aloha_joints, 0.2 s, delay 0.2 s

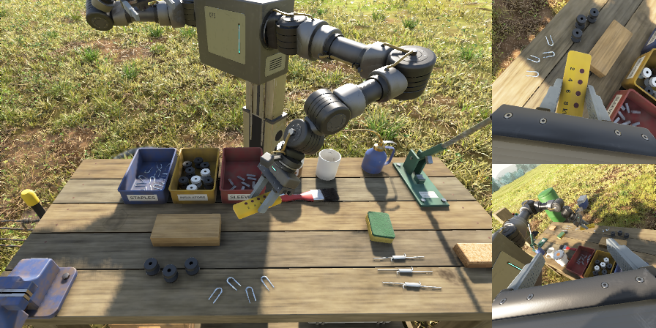R joints 86 37 -32 136 -64 15 -50, 373 -47 543, 7 93 -37, 98 -13 -15, 110. L joints 77 88 -90 115 -44 -9 -88, 474 493 174, 52 -19 -83, -35 -94 0, 41. Torso joints 868. Camera 843 809 711, -55 -54 -64, -70 71 0
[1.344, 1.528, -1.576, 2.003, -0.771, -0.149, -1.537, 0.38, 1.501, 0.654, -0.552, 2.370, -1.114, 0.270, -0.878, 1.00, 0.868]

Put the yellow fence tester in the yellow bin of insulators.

[1.442, 1.288, -1.695, 2.115, -0.853, -0.487, -1.094, 0.29, 1.502, 0.654, -0.551, 2.370, -1.114, 0.271, -0.877, 1.00, 0.868]
